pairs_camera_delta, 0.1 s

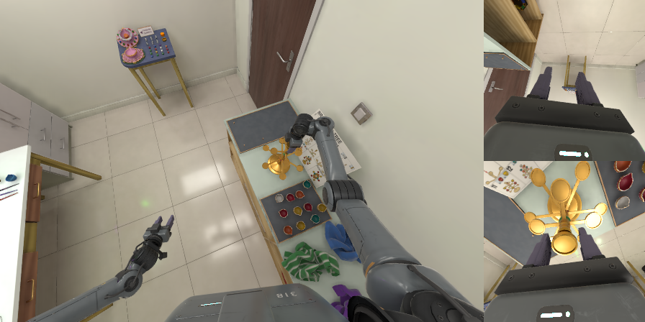R 260 -82 880, 0 36 93, -1 93 -36, 54. L -370 285 789, -6 -36 93, -100 9 -3, 47. Base. Head -6 69. Camera 1078, 0 -36 -93

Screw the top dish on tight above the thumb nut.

R: rotation rx=+0.0 ry=-9.4 rz=-24.2 | L: position x=+0 y=+0 z=+0 | base forward=+0 left=+0 turn_left=+0.0 | head pan=+0.2 tilt=+0.0
